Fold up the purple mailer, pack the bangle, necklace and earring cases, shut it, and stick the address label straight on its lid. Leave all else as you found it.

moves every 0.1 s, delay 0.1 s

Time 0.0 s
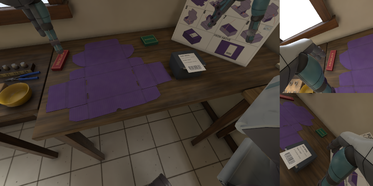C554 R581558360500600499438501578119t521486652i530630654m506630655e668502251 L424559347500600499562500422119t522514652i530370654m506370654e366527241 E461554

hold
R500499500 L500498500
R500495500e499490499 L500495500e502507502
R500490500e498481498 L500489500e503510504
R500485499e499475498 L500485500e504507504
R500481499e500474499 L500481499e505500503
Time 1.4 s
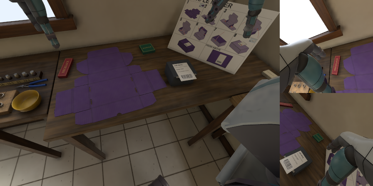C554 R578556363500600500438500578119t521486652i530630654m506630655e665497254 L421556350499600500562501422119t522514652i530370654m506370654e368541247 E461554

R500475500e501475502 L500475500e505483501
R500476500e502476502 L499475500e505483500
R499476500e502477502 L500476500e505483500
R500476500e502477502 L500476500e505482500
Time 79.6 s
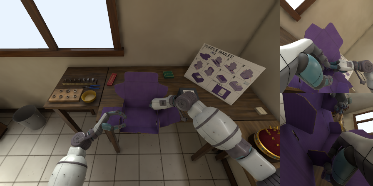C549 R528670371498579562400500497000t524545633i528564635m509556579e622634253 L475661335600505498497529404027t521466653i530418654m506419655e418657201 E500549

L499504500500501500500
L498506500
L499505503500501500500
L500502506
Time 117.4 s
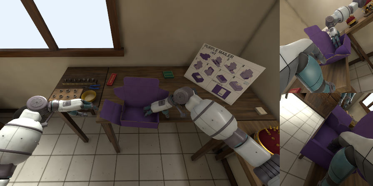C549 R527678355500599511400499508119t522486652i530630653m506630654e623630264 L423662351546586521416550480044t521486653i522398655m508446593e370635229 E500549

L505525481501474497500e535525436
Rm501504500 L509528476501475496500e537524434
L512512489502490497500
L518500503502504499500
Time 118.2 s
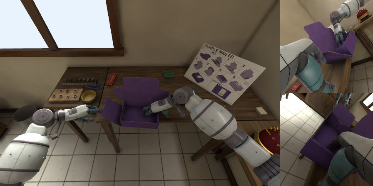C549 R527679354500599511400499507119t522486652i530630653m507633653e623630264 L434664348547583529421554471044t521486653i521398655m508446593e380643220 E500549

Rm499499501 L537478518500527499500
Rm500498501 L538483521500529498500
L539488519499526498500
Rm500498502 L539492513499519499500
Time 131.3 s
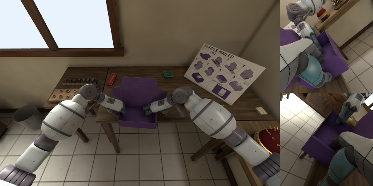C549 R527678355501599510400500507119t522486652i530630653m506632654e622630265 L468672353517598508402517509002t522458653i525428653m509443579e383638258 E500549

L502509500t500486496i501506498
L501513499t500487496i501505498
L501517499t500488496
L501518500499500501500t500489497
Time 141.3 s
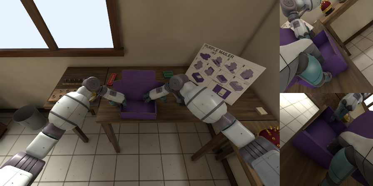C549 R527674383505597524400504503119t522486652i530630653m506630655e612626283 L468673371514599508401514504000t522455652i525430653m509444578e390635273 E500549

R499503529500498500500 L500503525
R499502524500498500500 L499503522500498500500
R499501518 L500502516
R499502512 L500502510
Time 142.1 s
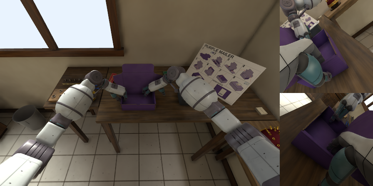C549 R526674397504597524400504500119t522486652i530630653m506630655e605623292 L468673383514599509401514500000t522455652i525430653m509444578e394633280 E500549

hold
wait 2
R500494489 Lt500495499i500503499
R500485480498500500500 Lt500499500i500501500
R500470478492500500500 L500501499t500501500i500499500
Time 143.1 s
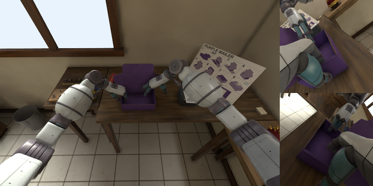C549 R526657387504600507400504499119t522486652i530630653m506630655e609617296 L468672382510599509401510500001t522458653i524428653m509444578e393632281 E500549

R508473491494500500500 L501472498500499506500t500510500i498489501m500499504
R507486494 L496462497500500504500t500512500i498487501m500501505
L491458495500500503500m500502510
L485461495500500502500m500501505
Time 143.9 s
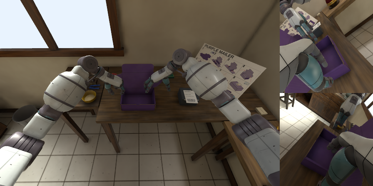C549 R529648384504600500400504499119t522486652i530630653m506630655e610615297 L461649380500600509400500499020t522470653i523413654m509446588e386625284 E500549

Lm500500503
Lm500500503
hold
hold
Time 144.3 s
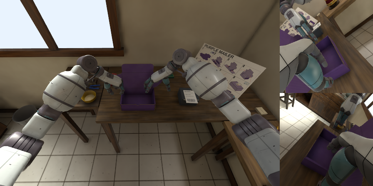C549 R529648384504600500400504499119t522486652i530630653m506630655e610615297 L461649380500600509400500499021t522470653i523413654m509446592e385625284 E500549

R500500500 Lm500500501
L501500499
hold
R499500500
hold
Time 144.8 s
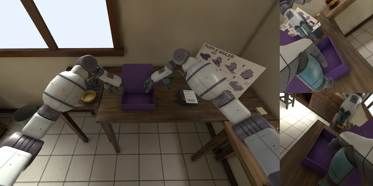C549 R528647384504600500400504499119t522486652i530630653m506630655e610615297 L461649379500600509400500499021t522471653i523413654m509446593e385625284 E500549

hold
hold
Lt500505502i500494502m499500505
Lt499518503i500480503m499495525
Lt500528502i503471502m497469551
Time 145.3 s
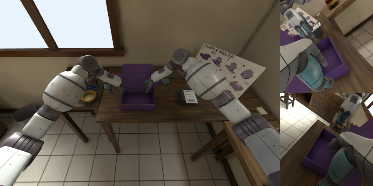C549 R528647384504600500400504499119t522486652i530630653m506630655e610615297 L461649379500600509400500499025t521473654i523410656m508446596e385625284 E500549

Lt500536497i505470498m496442553
Lt501528496i507476496m498431535
hold
Lm501476501
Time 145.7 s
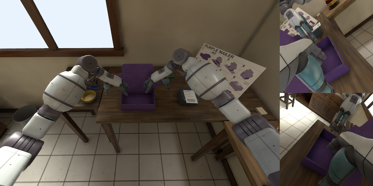C549 R528647384504600500400504499119t522486652i530630653m506630655e610615297 L461649379500600509400500499117t522513652i529374655m505378655e385625284 E500549

hold
hold
hold
Lm500499500
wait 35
R500500498 L500500498 B502500500
R500500496 L500500496 B504500500
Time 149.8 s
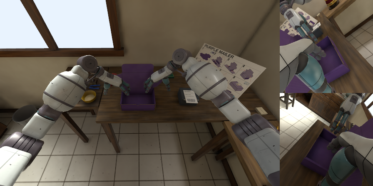C549 R528647384504600500400504499119t522486652i530630653m506630655e610615297 L461649379500600509400500499119t522514652i530370654m505370654e385625284 E500549

R501500494 L500501494 B506500500
R500501493 L500501493 B508500500
R500500491 L500501490 B510500500
R500500489 L499500488 B512500500
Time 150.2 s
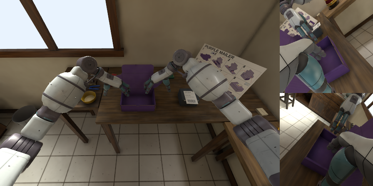C549 R528648381504600500400504499119t522486652i530630653m506630655e612616296 L462649377500600509400500499119t522514652i530370654m505370654e384626283 E500549

R500500487 L499501487 B514500500
R500501485 L500500486 B515500500
R500500485 L500500485e497505489 B516500500
R500500484 L500500484 B516500500
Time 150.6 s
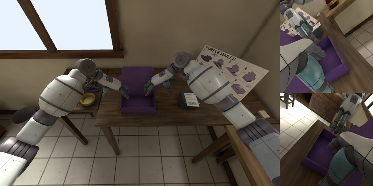C549 R528648375504600500400504499119t522486652i530630653m506630655e615617292 L461649371500600509400500499119t522514652i530370654m505370654e382627278 E500549

R500500483 L500500483 B517500500
R500501483 L500501483 B517500500
R500500484 L500500483 B517500500
R500500485 L500500484 B516500500
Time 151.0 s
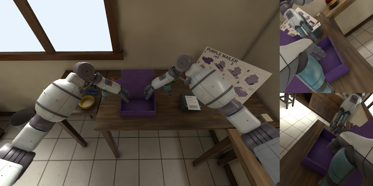C549 R528647369504600500400504499119t522486652i530630653m506630655e618618288 L461649364500600509400500499119t522514652i530370654m505370654e379628274 E500549

R500501485 L500500485 B516500500
R500500485 L500500486 B514500500
R500499487 L500500487 B513500500
R501500489 L500500489 B511500500
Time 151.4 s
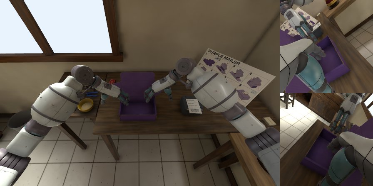C549 R528647363504600500400504499119t522486652i530630653m506630655e620619284 L461649358500600509400500499119t522514652i530370654m505370654e377628269 E500549

R500500491 L500499491 B509500500
R500500493 L500500493 B507500500
R500500495 L500501494 B505500500
R500499497
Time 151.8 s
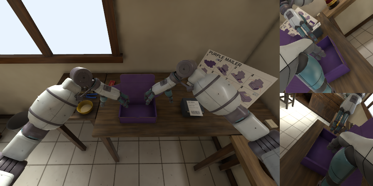C549 R528648359504600500400504499119t522486652i530630653m506630655e622619282 L461649355500600509400500499119t522514652i530370654m505370654e376629266 E500549

hold
hold
hold
hold
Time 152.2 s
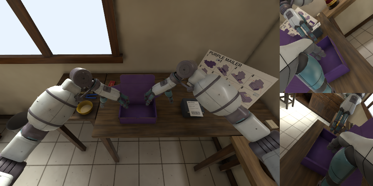C549 R528647359504600500400504499119t522486652i530630653m506630655e622619282 L461649355500600509400500499119t522514652i530370654m505370654e375629266 E500549

hold
hold
hold
hold
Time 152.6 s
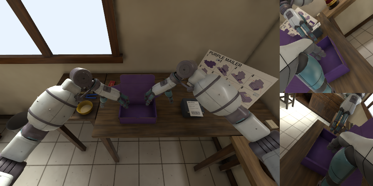C549 R528647359504600499400504499119t522486652i530630653m506630655e622619282 L461649355500600509400500499119t522514652i530370654m505370654e375629266 E500549

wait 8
R515501497500505500500t499504501i500496501m500499499 L485503499500501500500t500498500i500501500m500502500
R532502493500511500500m500496499 L468506497499501500500t500495501i500505501m500505500
R549503489501517500500i500496501m500496500 L451510495499502500500t499492501i500508501m500509500
R557504488501520501500t500502501 L443511495499503500500t499491501i500510500m500510500
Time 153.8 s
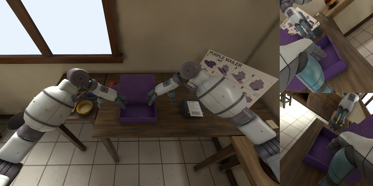C549 R536648357504600499400504509117t521489653i530626654m506627654e630617272 L453651354500600508400500500117t522511652i530374654m506373654e370626261 E500549

R562505492501523501500 L438513505498503501500t499489501i500510500m500511500
R560507502500525501500 L440512519498503501500t500489500i500510500m500511500
R548509521500527500500 L456510541497504501500t500489500i500510500m500511500
R534511540500527500500 L474506559498504501500t500490500i500505500m500505500
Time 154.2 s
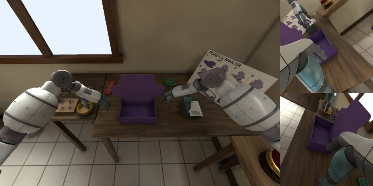C549 R560650356502600499409503540114t521491653i530625654m506626655e643612257 L430655358501600507400501504090t521498653i530387655m506387654e363620262 E500549

R518512556501526500500 L490503570498504501500t500495500i500505500m500505500
R508512566501525500500 L498501573498503502500t500501500i500501500m500501500
R502510569501524500500 L503501572499503502500t500498500i500504500m500502500
R500509569502523500500 L507501571499503502500t500499500i500501500m500501500
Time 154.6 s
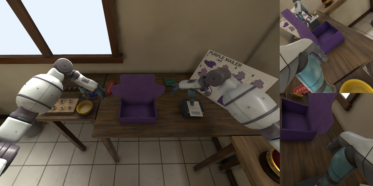C549 R567654378501600498429503570114t521491653i530625654m506626655e635617266 L425657384501600503400501510079t521492653i530393655m506392654e377616286 E500549

R499510567502523500500 L513505568499503501500i500501500
R499510566502523499500 L519507566500503501500i500501500
R499509565502522499500 L523510558500503502500t500498500i500502500m500501500
R499509563502521499500 L524510551500503502500t500493500i500505500m500502500
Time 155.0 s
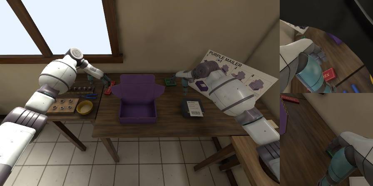C549 R568658401500600498451502587114t521491653i530625654m506626655e624620278 L429659407502600500401502513077t521491653i530394655m506393654e392608306 E500549

R498509559502520500500 L523509541t500499500i500501500
R498508556502519499500 L520508533501501502500i500499500
R498506549502516499500 L514505522501501502500
R497504540502513499500 L508501512
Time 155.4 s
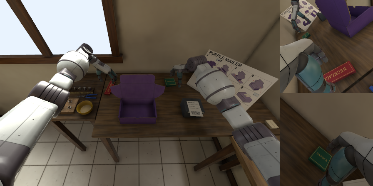C549 R568662428499600498481502598114t521491653i530625654m506626655e604619297 L438664425501600499401501516073t521488653i530396655m506395654e417590328 E500549

R498503527502509499500
R497501513 L500500500
hold
R498499500501500499500
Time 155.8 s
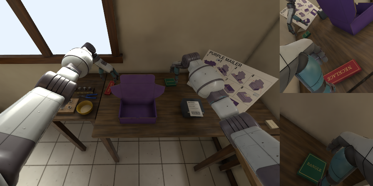C549 R569663437499600500491500600114t521491653i530625654m506626655e599618301 L439664427500600500401500517074t521489653i530395655m506395654e419588329 E500549

hold
hold
R494507500t500501500i500497500m500499500 L500507495t500499500i500502500m500502500
R489515498t500503500m500501500 L499514489i500501500m500501500
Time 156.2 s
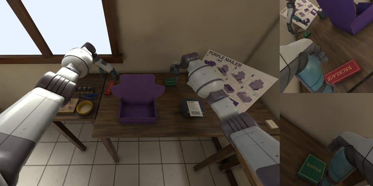C549 R568663437500600500492500600114t521491653i530625654m506626655e599618301 L439664427500600500401500517074t521489653i530395655m506395654e418589328 E500549

R486522497t500504501i500497501m500499500 L498522484t500495500i500503500m500501500
R488521498t500501500i500499500 L498521486t500499500i500501500m500501500
R492518500m500501500 L499520491t500499500
R496520499t500504500i500496500m500499500 L501520495t500495500i500504500m500503500
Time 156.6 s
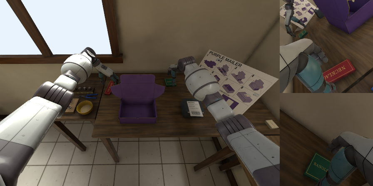C549 R564671437500600500492500600109t521494654i530622655m506625655e596621301 L438672422500600500401500517069t521486653i530397655m506396654e414598322 E500549

R499520499t500500499i500499500 L502519498t500499500i500501500m500501500
R500517499t500499500m500500499 L500516499t500498500i500502500m500501500
R500510500t500498500i500502500m500497500 L499510500t500501500i500499500m500501500
Rm500497500 L499504500t500501500
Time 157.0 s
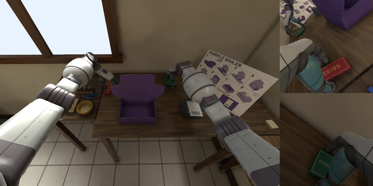C549 R563678436500600500491500600108t521494653i530620655m506625654e593623300 L438678421500600500401500517065t522484653i530399655m506398654e416598323 E500549

Rt500501500
Rm500498500 Lt500502500
Rm500498500
Rt500502500i500497500m500496500 Lt500497500i501503500m500503500
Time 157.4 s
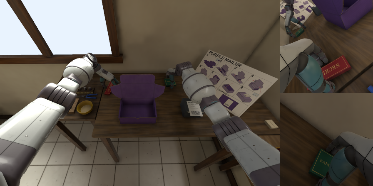C549 R563679437500600501491499600107t521495653i530622655m506623654e594623300 L439679421500600500401500517065t521484653i529399654m506399654e417598324 E500549

Rt500504500i500495500m500494500 L500501500t500496500i501505500m500505500
hold
Rt500504500i500496500m500494501 Lt500496500i500505500m500505500
Rt500504500i500496500m500494501 Lt500496500i500505500m500505500
Ri500496500 Lt500496500i500505500m500505500
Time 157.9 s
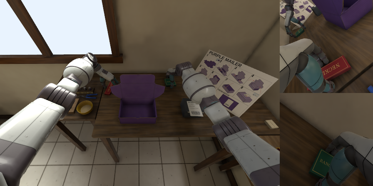C549 R563679437500600501491499600097t522500654i530616655m506618654e594623300 L439678421500600500401500517057t521481653i530403655m506404654e417598323 E500549

Rt500503500i500496500m500495500 Lt500496500i500505500m500505500
Rt500503500i500496500m500495500 Lt500496500i500505500m500505500
Rt500503500i500495500m500495500 Lt500496500i500505500m500505500
Rt500503500i500495500m500495500 Lt500495500i500505500m500505500
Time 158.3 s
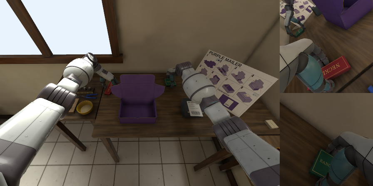C549 R563679437500600501491499600089t522503654i530611655m506614654e594623300 L439678421500600500401500517048t521478653i530409655m506411654e417598323 E500549

Rt500503500i500495500m500495500 L499500500t500495500i500505500m500505500
Rt500503500i500501500m500495500 L499497500t500499500i500505500m500501500
R500499500t500499500i500501500m500495500 L500491500i500505500m500499500
R500497500m500495500 L500483500t500496499i500502499m500502499
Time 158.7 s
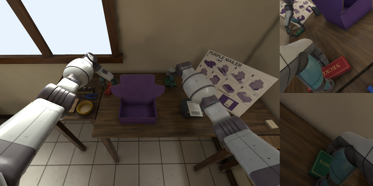C549 R563678437500600501491499600084t522504653i530608655m506610654e594623300 L438678421500600500401500517042t521476654i530413655m506414655e416599323 E500549

R500491500m500499500 L500477500t501489498i500503499m500504499
R500483500t500506500i500497500 L500474500t501484497i499506498m500505498
R500477500t500511500i500494500m500498500 L500479500i499508499m500505499
R500476500t500514500i500492500m500496500
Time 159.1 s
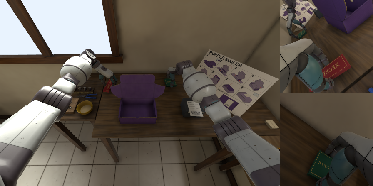C549 R563674436500600501492499600081t522506654i530607655m506608654e595621300 L439669421500600500401500517040t522474653i530414654m506414654e411599321 E500549

R500481500t500512500i500491500m500494500 L500499499i500508498
R500490500t500498500i500499500m500498500
Rt500498500i500498500m500497500 Lm500505498
Rt500500499i500496500m500495500
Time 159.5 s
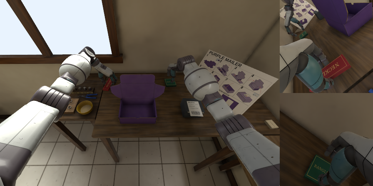C549 R563667436500600500492500600063t522517654i530599655m506603654e596620301 L438667421500600500401500517040t521474653i530414654m506414655e411600321 E500549

Rt500503500
Rt500504500i500495500m500495500
Rt500505500i500495500m500495500
Ri500495500m500495500
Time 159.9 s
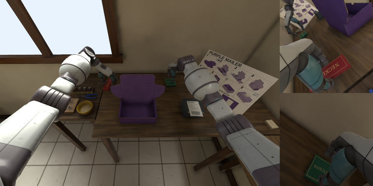C549 R563667436500600500491500600058t522518653i530595655m506597654e596620301 L438667421500600500401500517040t521474653i530414654m505414654e411599321 E500549

R499500499t500504500i500495500m500495500
Rt500504500i500495500m500495500
Rt500504500i500495500m500495500
Rt500504500i500495500m500495500
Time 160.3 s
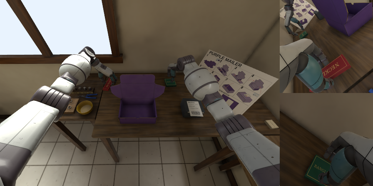C549 R563667436500600500491500600048t522522653i530589655m506592654e596621301 L438667421500600500401500517040t521474653i530414654m505414654e411599321 E500549

Rt499504500i500495500m500495500
Rt499504500i500495500m500495500
Rt500505500i500495500m500495500
Rt500505500i500495500m500495500
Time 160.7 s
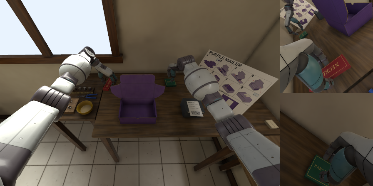C549 R563667436500600500491500600036t521527653i530582655m506585654e596621301 L438667421500600500401500517040t521474653i530414654m505414654e411599321 E500549

Rt500505500i500494500m500495500
Rt500505500i500494500m500495500
Rt500505500i500494500m500495500
Rt500505500i500494500m500495500
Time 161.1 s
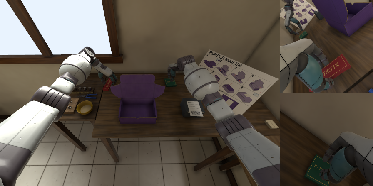C549 R563667436500600500491500600024t521533653i530575655m506579654e596621301 L438667421500600500401500517040t521474653i530414654m505414654e411599321 E500549

Rt500505500i500494500m500495500
Rt500505500i500494500m500495500
Rt500505500i500494500m500495500
Rt500506500i500495500m500495500
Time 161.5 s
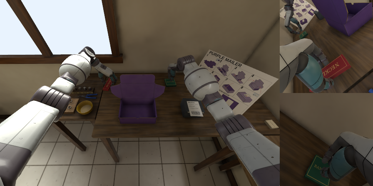C549 R563667436500600500491500600011t522539653i530569655m506572655e596621301 L438667421500600500401500517040t521474653i530414654m505414654e411599321 E500549

Rt500506500m500495500
Rt500504500i500500499m500498500
Rt500498500i500513501m500506500 L498497492500497500500t500483497i500510498m501506498
Rt500493500i500513500m500510500 L495493480500491500500t500482497m501507498
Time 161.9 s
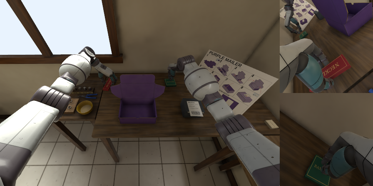C549 R563667436500600500491500600001t522545654i529565655m506568655e596621301 L438667421500600500401500517040t521474653i530414654m505414654e411599321 E500549

Rt500490500i500515500m500513500 L492491468500486500500i500511498
Rt500489500i500511499m500512500 L490488459500482499500
R500498500t500489500i500511500m500512500 L489485455500480499500
Rt500489500i500511500m500511500 L488484449500478499500
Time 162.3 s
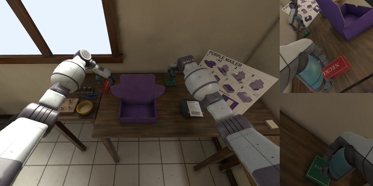C549 R563667436500600500491500600028t522534654i530582655m506583654e596620301 L436663408499600500400499496039t521474653i530415655m506414654e392616299 E500549

Rt500488500i500511500m500511500 L488482445500476499500
Rt500488500i500511500m500511500 L487482442499475498500
Rt500488500i500511500m500511500 L486481442499475498500
Rt500488500i500511500m500511500 L486482443499475498500
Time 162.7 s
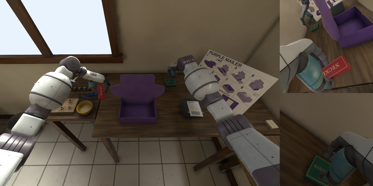C549 R563667436500600500491500600056t522520654i530596655m506597655e596620301 L431656386499600501407499464039t521474653i530415655m506414654e374624272 E500549

Rt500488500i500512500m500511500 L487482444499475499500
Rt500488500i500512500m500511500 L488483446499476499500
Rt500488500i500511500m500512500 L489484450500478499500
Rt500489500i500511500m500512500 L491487458500482500500
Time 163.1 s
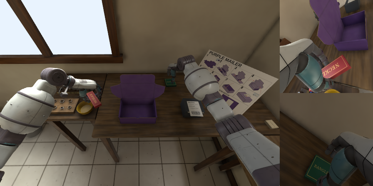C549 R563667436500600500491500600084t521506654i530611655m506610655e596620301 L425649364500600501424500435039t521474653i530415655m506414654e362624247 E500549

Rt500489500i500511500m500511500 L494490468499487500500
Rt500492500i500508500m500508500 L496495483499493500500
L499499495499497500500
Ri500501500
